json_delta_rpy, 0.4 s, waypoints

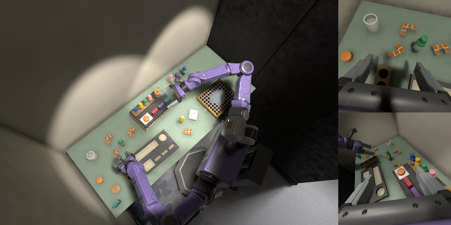R 498 -117 260, 48 75 -45, 80 -58 -11, 94. L 567 310 120, 65 -9 -76, -24 -97 -9, 94. Base. Camera 264 386 1444, 14 -34 -93, -87 -48 5

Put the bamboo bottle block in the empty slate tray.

{"right": {"position": {"x": -0.1, "y": 0.3, "z": -0.2}}, "left": {"position": {"x": -63.6, "y": 49.9, "z": 53.4}, "rotation": {"roll": -2.1, "pitch": 13.0, "yaw": 0.1}}}
